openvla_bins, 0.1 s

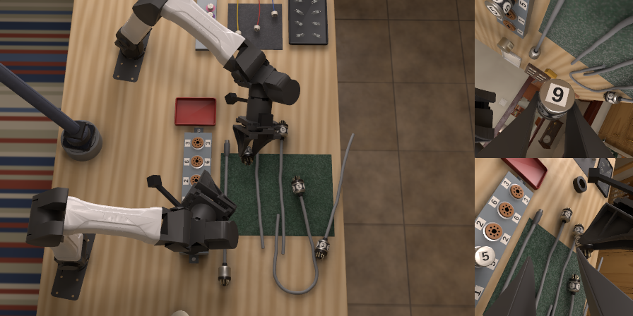R -85 51 1473, 26 -51 82, 52 -64 -57, 44. L 23 -14 1556, -10 96 26, 92 -1 39, 30. Camera 2390, 0 -35 -94

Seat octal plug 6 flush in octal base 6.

130 125 131 131 130 127 150 109 132 120 121 124 142 69
